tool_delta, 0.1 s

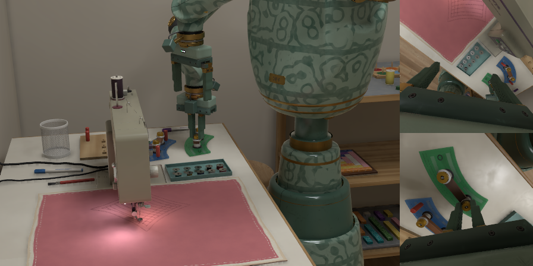R -22 648 1855, 0 100 1, 88 1 -47, 18. L -29 444 1605, 0 100 0, -63 0 78, 110. Base. Camera 696, -1 33 94, 100 2 0

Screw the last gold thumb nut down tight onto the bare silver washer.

R500500500500500502482 L500500500 B500500500
